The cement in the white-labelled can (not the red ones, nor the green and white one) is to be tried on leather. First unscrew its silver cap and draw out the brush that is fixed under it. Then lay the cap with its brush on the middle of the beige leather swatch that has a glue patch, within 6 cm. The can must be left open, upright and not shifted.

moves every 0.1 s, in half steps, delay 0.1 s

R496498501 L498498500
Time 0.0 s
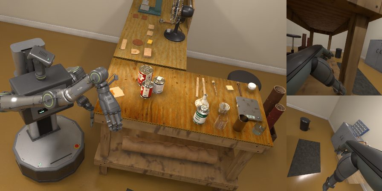C544 R496769484500600500562500421114t518487647i525624648m505625649r485625645l467623622e416770511 L469925601532555423410544495114t518513647i525376648m505376649r485375645l467377622e363891691

hold
Li501500500r500512501l500503502
Li502500500m501500500r500549492l502526508
Li503500500m502500500r502569465l507563495
Lm502500500r503557437l509570461
Lr503524447l506543446
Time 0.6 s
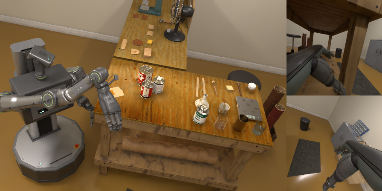C544 R496769484500600500562500421114t518487647i525624648m505625649r485625645l467623622e416770512 L469925601531555423410544495114t518513647i527376648m506376649r485428633l470412630e363891691

Lm501500500r501504473l501511459
Ll500500485
Li500501500r500500498l500499493
L496508501503502503500t500497501i500506501m500504500
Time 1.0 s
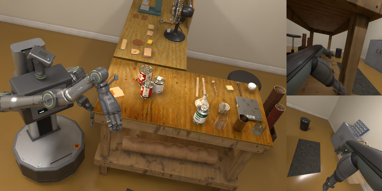C544 R496769484500600500562500421114t518487647i525624648m505625649r485625645l467623622e416770512 L469925601531555423410544495114t518513647i528376648m507376649r488452580l474455574e363891691

L493522504509504510500t500493501i500509501m500507500
L485538506514510517500t500490501i500511500m500510500
L475548506519516522500t500490500i500510500m500510500
L464552502520524524500t500490500i500510500m500510500
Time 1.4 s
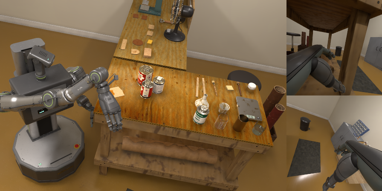C544 R496769484500600500562500421114t518487647i525624648m505625649r485625645l467623622e416770512 L468928602528559424408540498103t518505648i528386649m507383649r488452579l474454571e364891693

L451550499518532525500t500490500i500510500m500510500
L441542493516538525500t500489500i500510500m500511500
L432532491513542522500t500489500i500504500m500511500
L426520488509546521500t500491500i500504500m500505500
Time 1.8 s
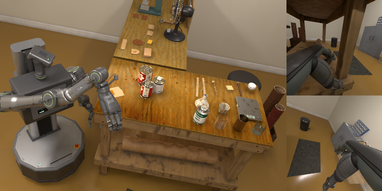C544 R496769485500600500562500421114t518487647i525624648m505625649r485625645l467623622e416770512 L461937602508569428405527515076t518492648i528400649m507396649r488452579l474454571e370889699

L424508489504548518500t500497500i500504500m500505500
L422498489499550515500t500497500
L424488489494548512500t500491499i500504499m500506499r500500499l501499499
L430482491490546509500t500501500i500501500m500501500r500500499l501499500
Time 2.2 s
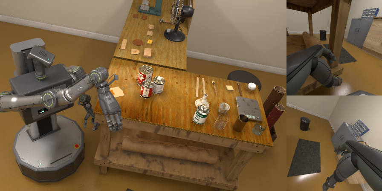C544 R496769485500600500562500421114t518487647i525624648m505625649r485625645l467623622e416770512 L448940600483571432409516539062t518485648i528405649m507404649r488452579l474454571e375887704

L441478493489538507500t500501500r500500501
L458480495491530504500r500500501l500500501
L475486498
L487492499
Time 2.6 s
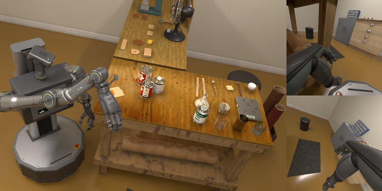C544 R496769485500600500562500421114t518487647i525624648m505625649r485625645l467623622e416770512 L438937599468568434418515556059t518483648i528406649m507406649r488452579l475453571e379885708

hold
hold
L498498500
hold
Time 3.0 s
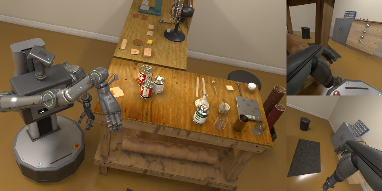C544 R496769485500600500562500421114t518487647i525624648m505625649r485625645l467623622e416770512 L436936598463566435422516560059t518483648i528406649m507406649r488452579l475453571e380885709

hold
hold
L496498501
hold
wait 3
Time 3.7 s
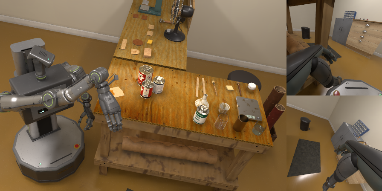C544 R496769485500600500562500421114t518487647i525624648m505625649r485625645l467623622e416770512 L436936598463566435422516560059t518483648i528406649m507406649r488452579l475453571e380885709

R496500501 L500494500
Re509514486 L500486500e504488501
Re515520476 L498476500e504478501
Re518520471 L498470500e502470500
R496500499e517518476 L498468498e502468500
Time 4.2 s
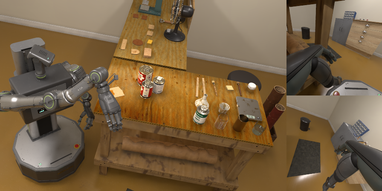C544 R496769485500600500562500421114t518487647i525624648m505625649r485625645l467623622e417772510 L436934598463566435422516560059t518483648i528406649m507406649r488452579l475453571e380883709

R496498499e512512481 L498470500e502472500
Re508506490 L498478500e502480500
hold
hold
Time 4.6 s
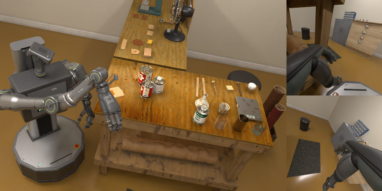C544 R496768484500600500562500421114t518487647i525624648m505625649r485625645l467623622e419774506 L436929598463566435422516560059t518483648i528406649m507406649r488452579l475453571e380879709

hold
hold
R496496501 L498496500
R496492501e500494500 L498492500e504494501
R496486501e500488500 L498486500e504488501
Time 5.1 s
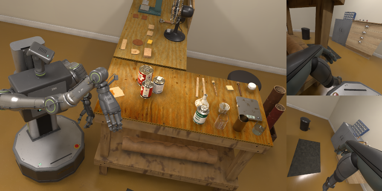C544 R496769484500600500562500421114t518487647i525624648m505625649r485625645l467623622e419774506 L436929598463566435422516560059t518483648i528406649m507406649r488452579l475453571e380878709

R496476501e502478500 L500478500e504480499
R496468501e500470500 L498470500e502472500
R498460500e500462500 L498460500e502462500
R498452500e500454502 L498452500e502454500
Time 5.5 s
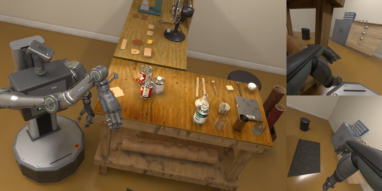C544 R496766484500600500562500421114t518487647i525624648m505625649r485625645l467623622e419772506 L436926598463566435422516560059t518483648i528406649m507406649r488452579l475453571e380875709

R496442501e500444502 L498442498e504448501
R496434501e497434505 L498436498e505442503
R496430501e495428507 L498432500e505440505
R496432501e497430507 L498434500e505440505
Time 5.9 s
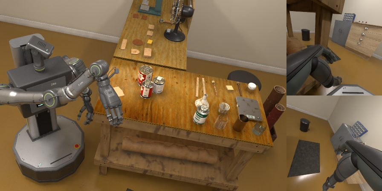C544 R496756484500600500562500421114t518487647i525624648m505625649r485625645l467623622e419763506 L436917598463566435422516560059t518483648i528406649m507406649r488452579l475453571e380868709

R496438501e498438502 L498438500e505442503
R496438501e498440502 L498438500e505444503
R498442498e500444500 L498442500e504446501
R496442501e500444502 L498442500e502446502
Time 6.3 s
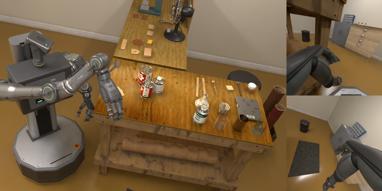C544 R496747485500600500562500421114t518487647i525624648m505625649r485625645l467623622e419753507 L436908598463566435422516560059t518483648i528406649m507406649r488452579l475453571e381858710

R496446501e502448500 L498446500e502448500
R496444501e500446502 L498444500e502448500
R496444501e500446502 L498446500e504448499
R496444501e500446502 L498446500e504448499
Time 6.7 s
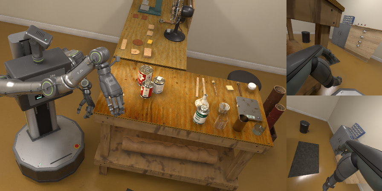C544 R496738484500600500562500421114t518487647i525624648m505625649r485625645l467623622e419744507 L436898598463566435422516560059t518483648i528406649m507406649r488452579l475453571e381849710

R496444501e500446500 L498446500e504448499
R496444501e502448500 L498446498e504448499
R496442501e500442502 L498442498e504446501
R496444501e502446500 L498446500e502448500
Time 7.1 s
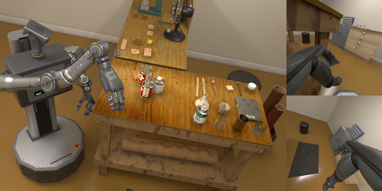C544 R496729485500600500562500421114t518487647i525624648m505625649r485625645l467623622e419735507 L436890598463566435422516560059t518483648i528406649m507406649r488452579l475453571e381841710

R496442501e500442502 L498442500e504444501
R496442501e500444500 L498442500e502444502
R496442501e500444502 L498442500e502444502
R496442501e500444500 L498444500e502446502
